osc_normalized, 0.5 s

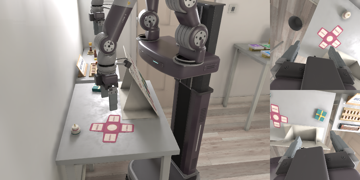R 320 -281 367, 0 0 -100, -1 -100 0, 94. L 431 207 235, 0 0 -100, 0 -100 0, 94. Base. Camera 636 896 663, -37 -80 -47, -91 41 1

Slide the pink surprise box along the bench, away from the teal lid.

[-0.001, 0.000, 0.000, 0.000, 0.000, 0.000, -1.00, -0.007, -0.284, -0.317, 0.002, -0.006, -0.226, -0.74, 0.000, 0.000, 0.000]
